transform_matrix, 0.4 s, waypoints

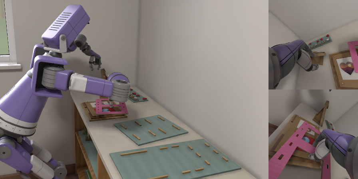R 432 82 77, 1 0 -100, 25 97 0, 18, tips 14 23 124, 15 69 125, 7 43 68, -10 41 61. L 397 362 253, 0 0 -100, -94 -34 0, 20, tips 15 -22 124, 15 -72 125, 7 -44 74, -10 -40 66. Base. Camera -13 -1449 661, 35 89 -29, 93 -35 4
right matrix: -0.969 0.248 0.007 0.432 0.248 0.969 -0.003 0.082 -0.007 -0.001 -1.000 0.077; gripper: 0.018; thumb: 0.014 0.023 0.124; index: 0.015 0.069 0.125; middle: 0.007 0.043 0.068; ring: -0.010 0.041 0.061
left matrix: 0.340 -0.940 0.003 0.397 -0.941 -0.340 0.002 0.362 -0.001 -0.004 -1.000 0.253; gripper: 0.020; thumb: 0.015 -0.022 0.124; index: 0.015 -0.072 0.125; middle: 0.007 -0.044 0.074; ring: -0.010 -0.040 0.066
base: 0.000 0.000 0.000

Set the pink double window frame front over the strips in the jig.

right matrix: -0.998 0.068 0.001 0.412 0.068 0.998 0.000 0.166 -0.001 0.000 -1.000 0.076; gripper: 0.003; thumb: 0.016 0.027 0.124; index: 0.015 0.065 0.125
left matrix: 0.339 -0.941 0.004 0.397 -0.941 -0.339 0.000 0.362 0.001 -0.004 -1.000 0.253; ring: -0.010 -0.040 0.065
